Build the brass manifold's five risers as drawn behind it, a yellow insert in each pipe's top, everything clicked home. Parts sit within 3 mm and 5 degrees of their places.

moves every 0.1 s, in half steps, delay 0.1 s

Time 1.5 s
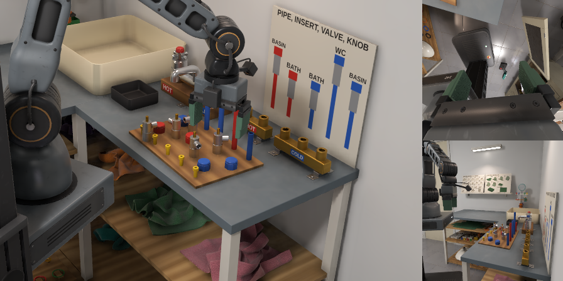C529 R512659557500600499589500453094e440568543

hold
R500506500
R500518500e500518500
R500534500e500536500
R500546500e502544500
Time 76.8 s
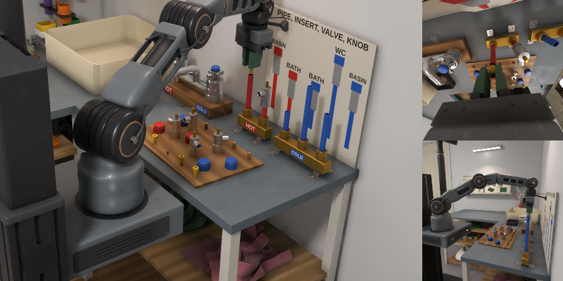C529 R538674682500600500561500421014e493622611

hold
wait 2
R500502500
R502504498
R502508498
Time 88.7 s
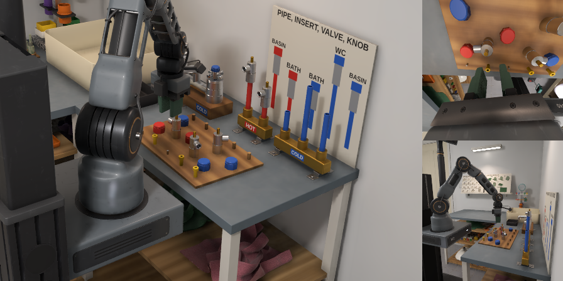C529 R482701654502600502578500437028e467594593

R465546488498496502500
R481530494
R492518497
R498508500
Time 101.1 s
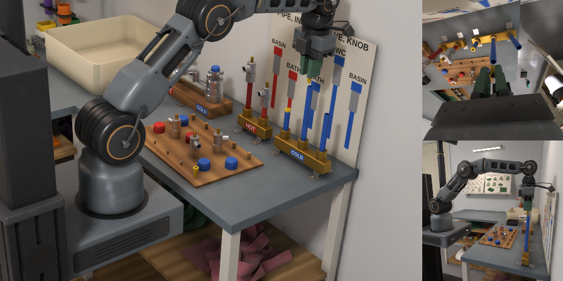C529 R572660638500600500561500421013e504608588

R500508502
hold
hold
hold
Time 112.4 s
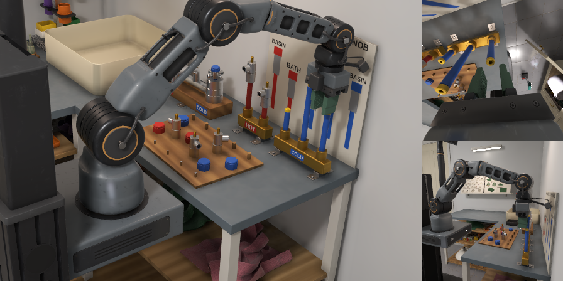C529 R577676620500600500555500417032e508608581

R395508482500538500500
R386520513500544502500
R385526539500550502500
R389528556500552502500
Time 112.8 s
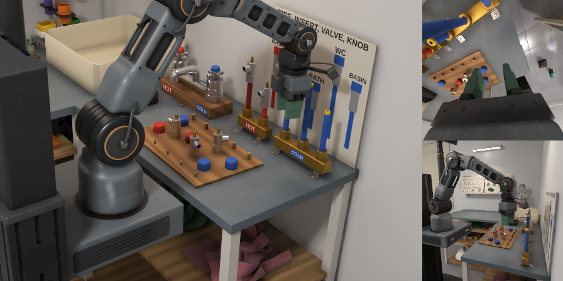C529 R554679619500600501527500404039e492595576

R394528562500554502500
R398528567500554502500
R402528569500552502500
R402528569500552502500
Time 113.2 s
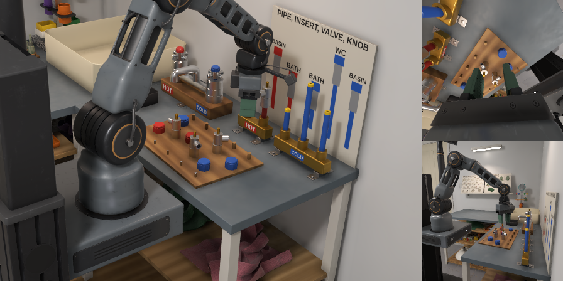C529 R531685632500600500487500401039e483591579

R402528569500552502500
R399530571500552500500
R397532573500550500500
R402532569502544502500
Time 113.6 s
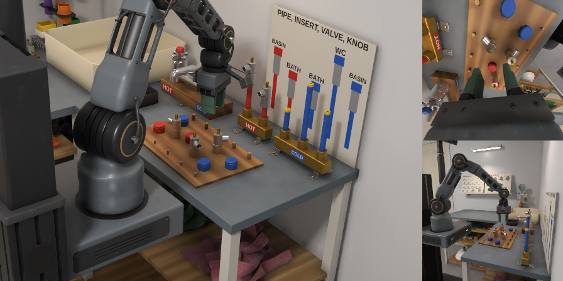C529 R509692647501600499449500414039e477593586

R410532564502536502500
R426530552502528502500
R443526540500520500500
R467520524500512500500
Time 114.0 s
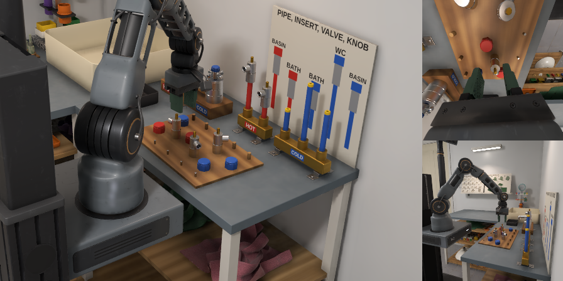C529 R491698660500600500429500429039e471596595

R487516513502506502500
R496512504
R500508500500500500500
hold
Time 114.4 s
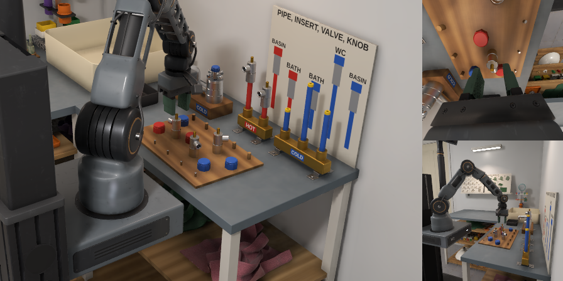C529 R488702662500600500426500432039e470598599

hold
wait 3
R500510502
R500524502500502500500
R500540502
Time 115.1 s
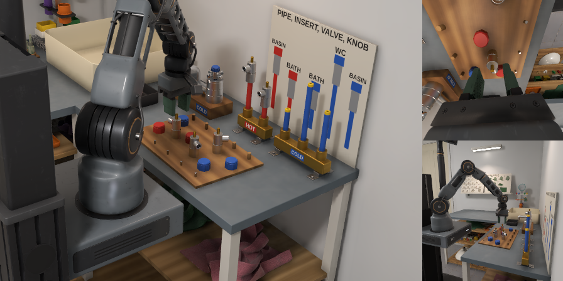C529 R488703662500600500426500432039e470599600

R500550500
R500544500
R500530500500500500473
R500514500
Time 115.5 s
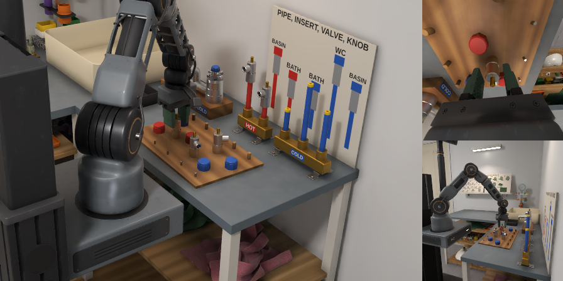C529 R488712662500600500426500433039e472603604

hold
hold
hold
hold
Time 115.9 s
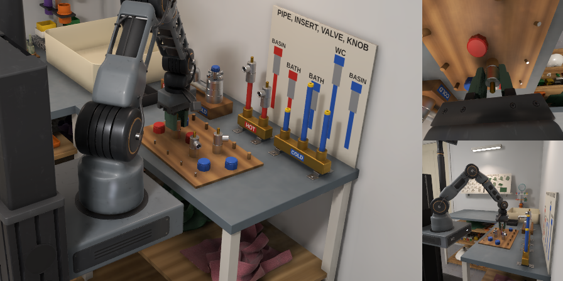C529 R488714663500600500426500433025e472604605

R500498500
R500486500500498500500
R502470498500494500500
R514444498500482500500
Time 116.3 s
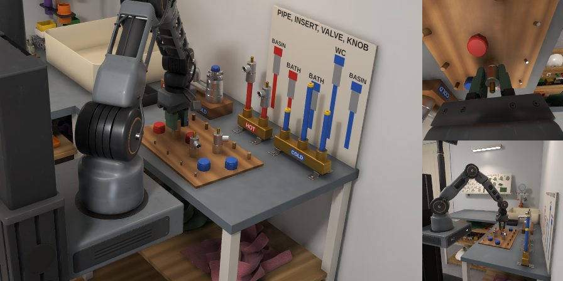C529 R488713663500600500426500433024e472604605

R531424495500470500500
R557420492500458500500
R582428489500450500500
R594444487500446500500
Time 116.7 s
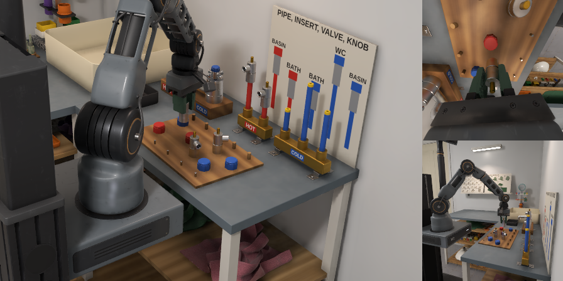C529 R495698661500600500443500418024e473598597

R596460485500444498500
R596468487500444498500
R596470487500442500500
R598470485500442500500
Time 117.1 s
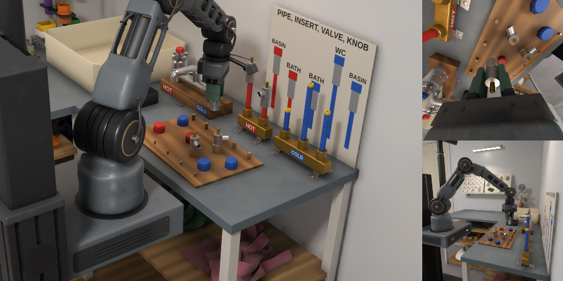C529 R516688658500600500481500402024e480598594

R600470485500442498500
R602470485500440498500
R604470486500442498500
R602476485500448498500
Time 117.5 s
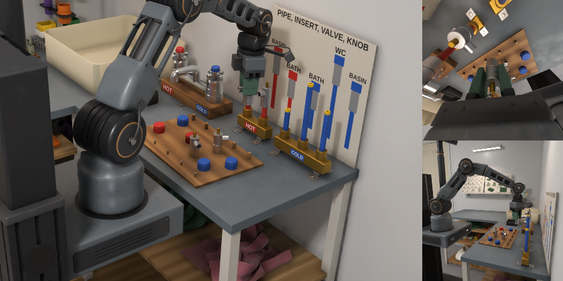C529 R541680655500600500531500405024e492603594

R596486485500456500500
R576502488500468500500
R553514492500478498500
R529516495500486498500
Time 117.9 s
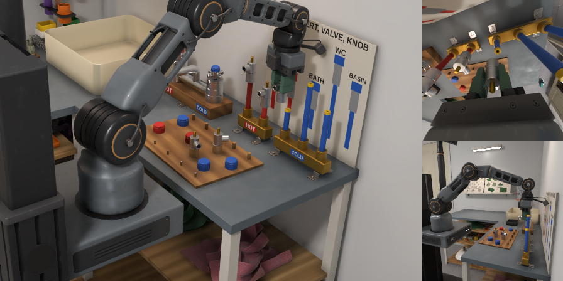C529 R559678652499600500556500417024e500610595

R510512499
R500508502500498500500
R498506502
hold
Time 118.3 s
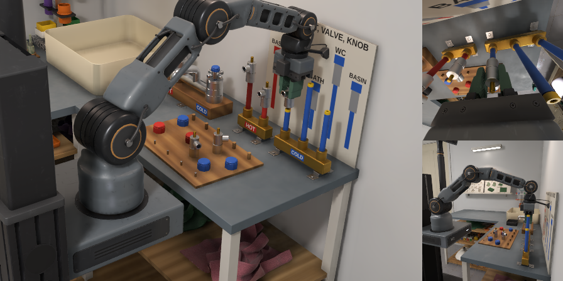C529 R562681652500600500561500421024e502613595

hold
hold
R500500500
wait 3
R500502498
R500504498502498500500
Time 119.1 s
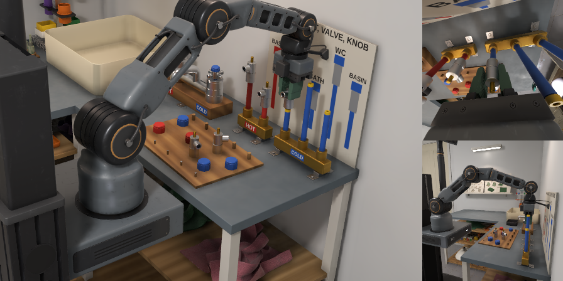C529 R562682652500600500561500421024e502613596

R500506498
R500510498500500500500
R500516498
R500520500
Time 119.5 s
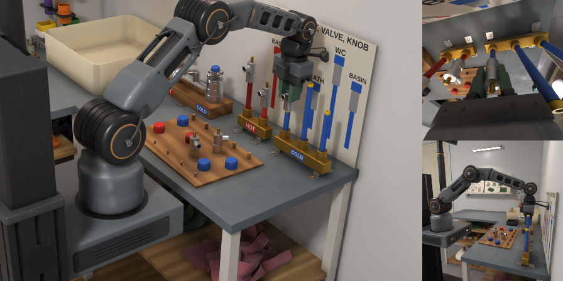C529 R562684651500600500562500421024e503613595

R500522500
R500524500
R500526500
R500536500
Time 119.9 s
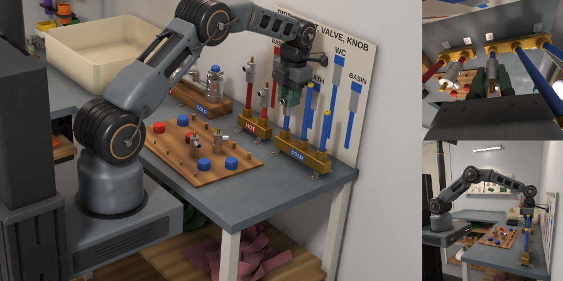C529 R562687651500600500562500421024e503614596

R500538500
R500548500
R500524500
R500496500
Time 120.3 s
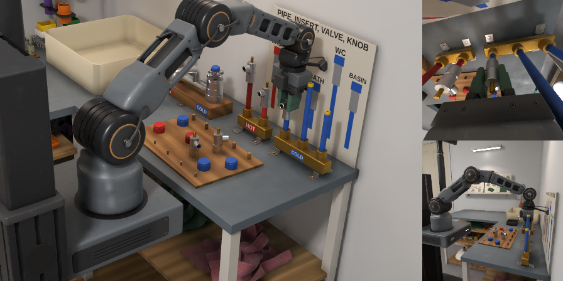C529 R562690651501600501562500421024e504615596

R500490500
hold
hold
R500492500500500500512
hold
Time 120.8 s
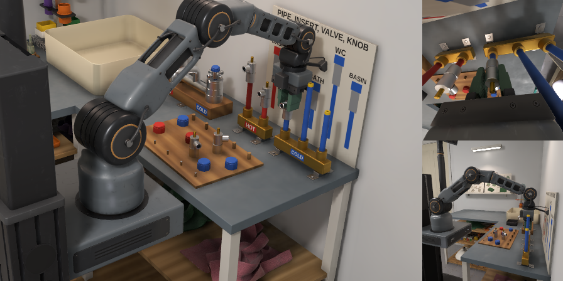C529 R562690651500600500562500421024e503615596

hold
R500494500
hold
hold
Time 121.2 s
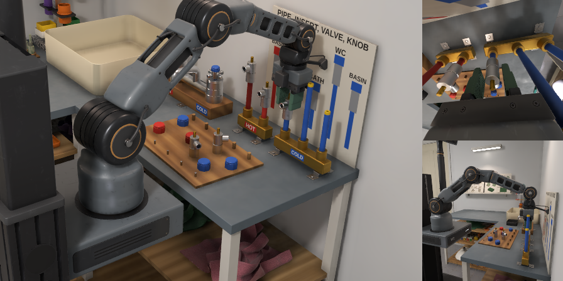C529 R562689651500600500562500421036e503614596

R500500498
R500496498
R498482500
R494468497500498500500
R481450486500496500500
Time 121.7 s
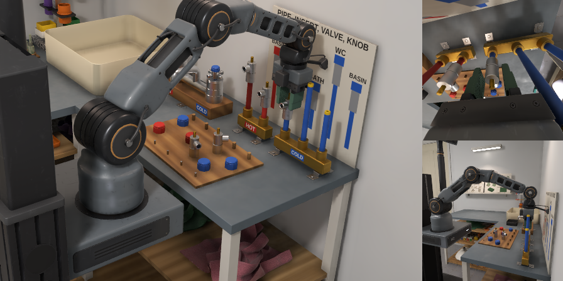C529 R562687651500600500562500421036e503614596

R461444471500494500511
R431462454500492500500
R407492447500492500500
R393524470500490500500
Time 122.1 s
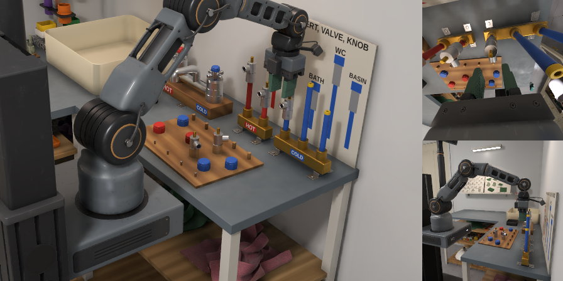C529 R553678645500600500565500424036e495603589

R385546499498488500500
R389560524498488502500
R395564536500488502500
R399568541500488500500
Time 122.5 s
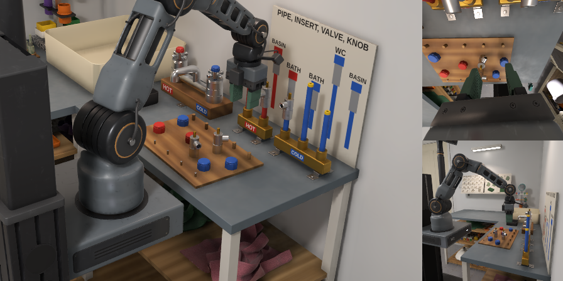C529 R529686643500600500571500430047e483595586

R401568543500488500500
R409566540500490502500
R424564534500492502500
R445560524502494500500
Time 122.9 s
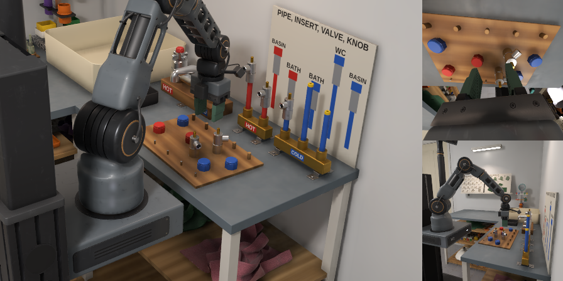C529 R508701652500600499577499437047e478598594

R464552516502496500500
R481536508
R494522503500498500500
R500512502
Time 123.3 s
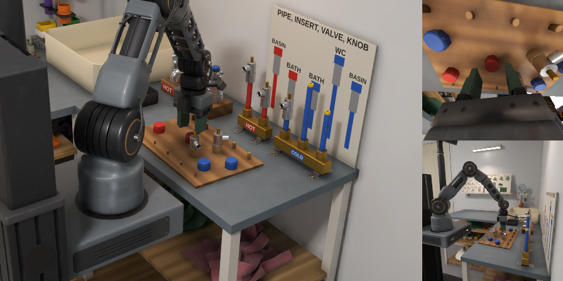C529 R499712656500600500579500439047e476602601

R502506500
R500502500
hold
R500500500
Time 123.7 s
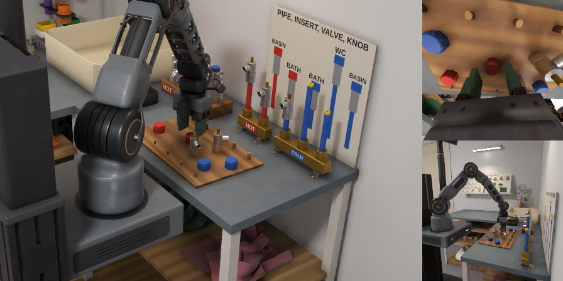C529 R498714656500600500580500440047e477603602

hold
hold
R500512500
R500524500
R500528500
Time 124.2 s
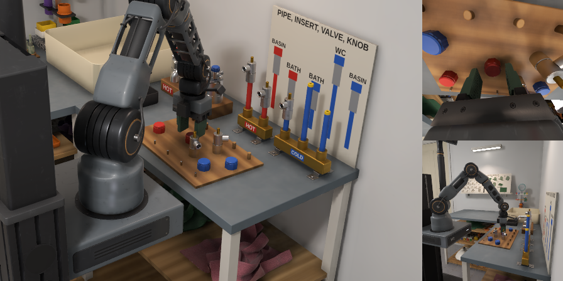C529 R498716656500600500580500440047e477604603

R500526500500500500474
R500516500
R500506500
hold
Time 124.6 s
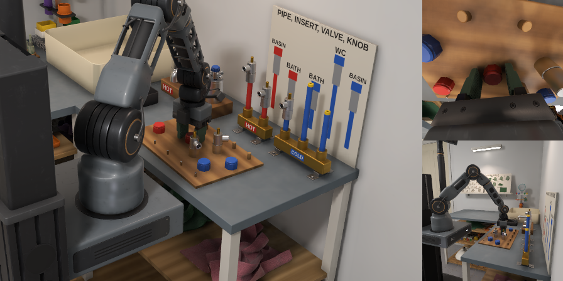C529 R499721656500600500580500440047e478606606

hold
hold
hold
hold
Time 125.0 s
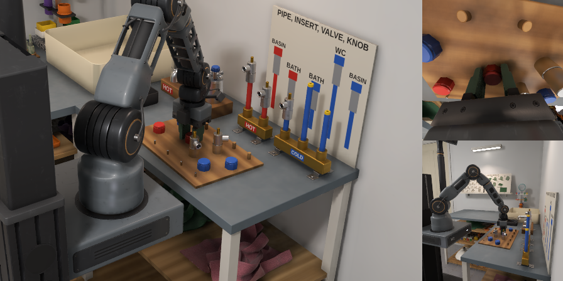C529 R499721656500600500580500440033e478606606

R500498500
R502484500
R510466499500502502500
R528442497500504502500
R549418497500508500500
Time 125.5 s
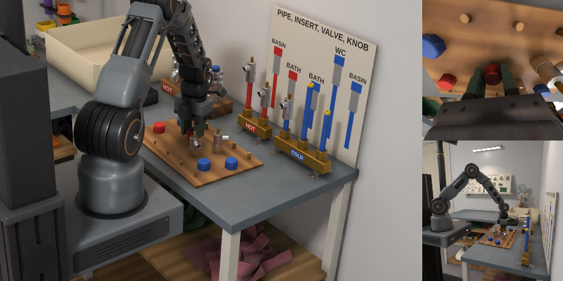C529 R500715656500600500579500439033e478605604

R565404495500510500500
R573398494500512500500
R577396495500514500500
R581398499500514500500
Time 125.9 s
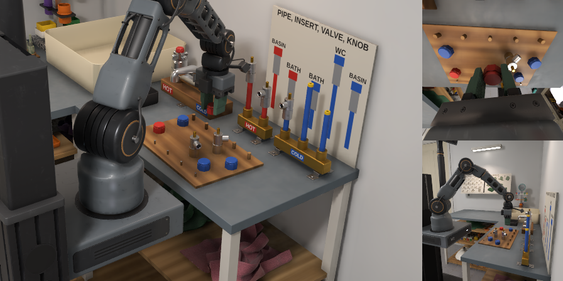C529 R515694655500600500574501433033e480598595

R588406508498514500500
R592420521498514498500
R592450539500512498500
R587480552500510500500
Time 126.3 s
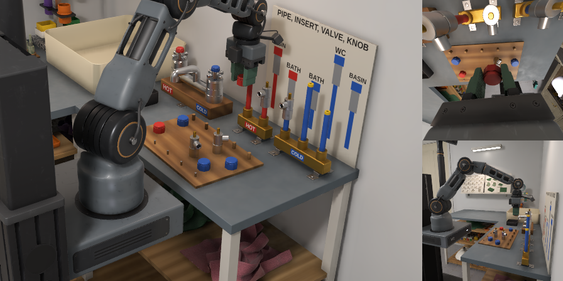C529 R534674658500600500566500425033e485599592

R573504553500508500500
R554514542500506498500
R529518525
R513518512
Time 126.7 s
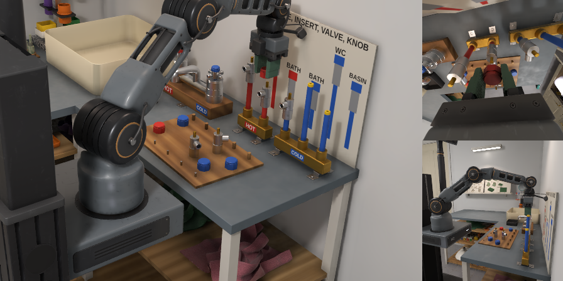C529 R548674668500600499562500421033e496613602

R504512504502500500500
R500508502
R500506500
hold
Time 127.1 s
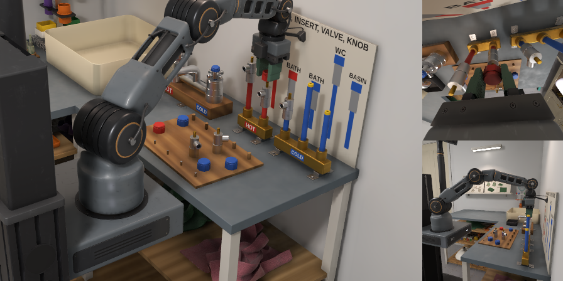C529 R549677669500600500562500421033e497615603

hold
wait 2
R498502498
R498504498
R500508498
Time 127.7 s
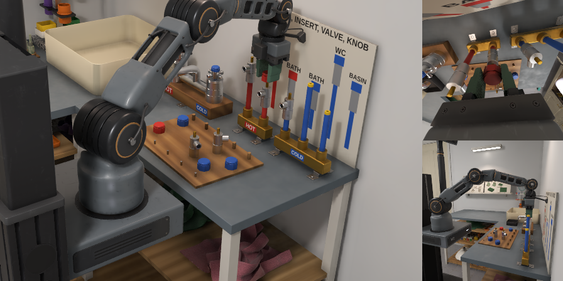C529 R549677669500600500562500421033e497615603

R500512500
R500516500
R500520500
R500520500
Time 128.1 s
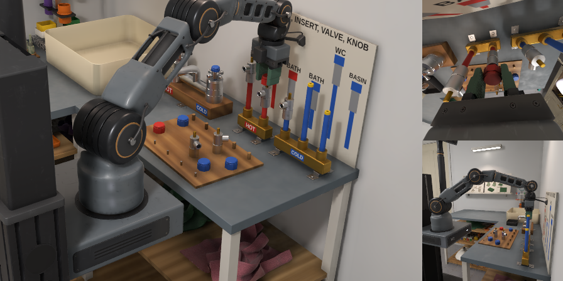C529 R549680669500600500562500421033e497615603

R500522500
R500530500
R500540500
R500520500
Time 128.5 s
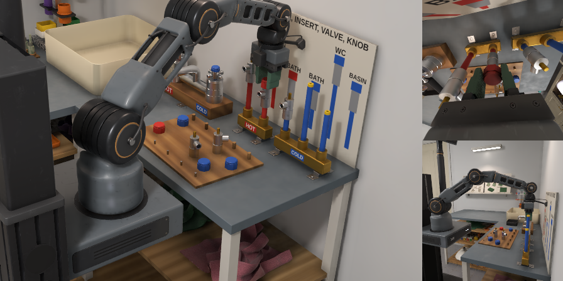C529 R549682669501600501562500421033e497616604

R498496498
R498490500
hold
hold
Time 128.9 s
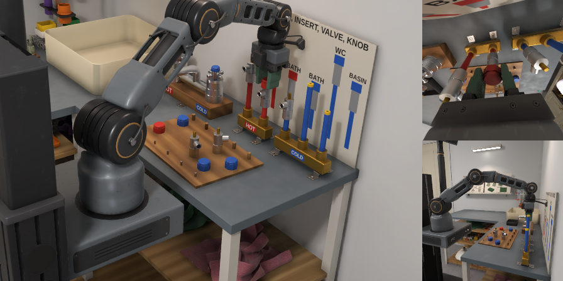C529 R549682669500600500562500421033e497616603

R498492498500502500511
hold
R500494498500500502500
hold
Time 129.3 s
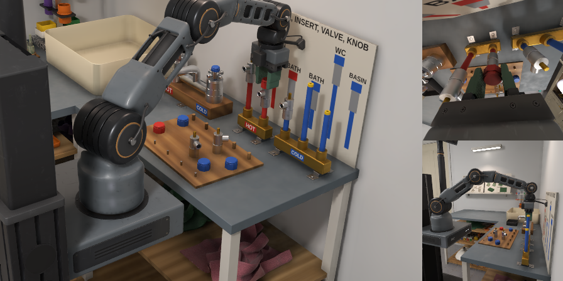C529 R549682669501600501561500421035e497616603

hold
R500502500
hold
R500496500
R498484500
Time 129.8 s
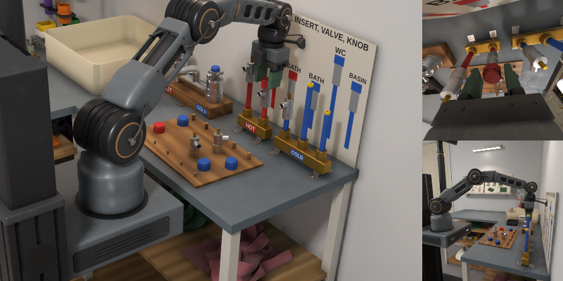C529 R549681668500600500561500421044e497616603

R494472495500498498500
R476464481
R453462467502496498503
R429478454504494496500
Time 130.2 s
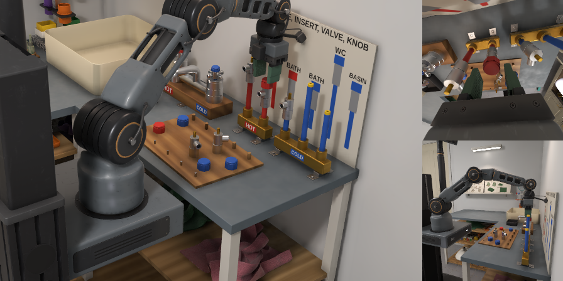C529 R545675666501600501562500422044e492607598

R411502452505492494500
R399528468503490494500
R394546492505490494500
R396558510505490494500
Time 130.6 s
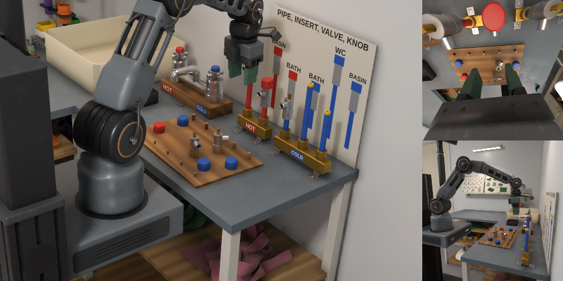C529 R528676658505600504567500426047e482596590

R401562521505488494500
R402564527507488495500
R402566529507490495500
R404564527507490495500
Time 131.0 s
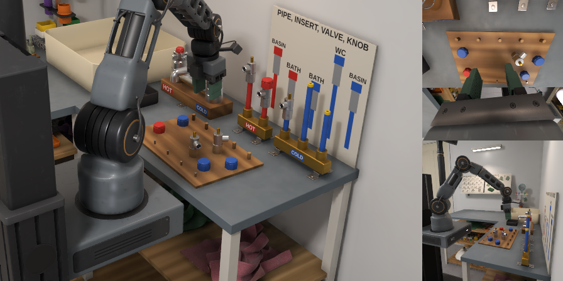C529 R506689662509599509573500432047e473595592

R408564528506490497500
R417560525504492496500
R429554522504494496500
R446546516504494498500
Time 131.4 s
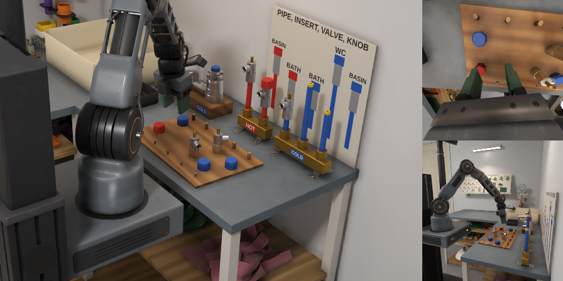C529 R485703668512598514578499437047e467598599

R460538512
R479526506
R492516503500498500500
R500508500
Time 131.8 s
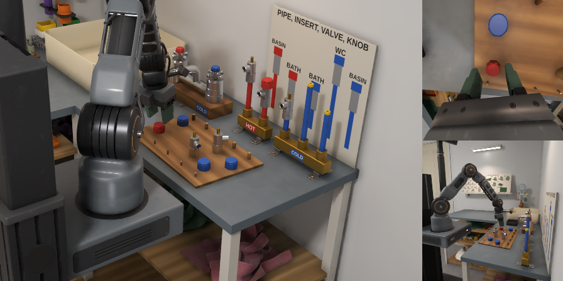C529 R476712671513598516579500439047e463602605

R500506500
hold
hold
hold
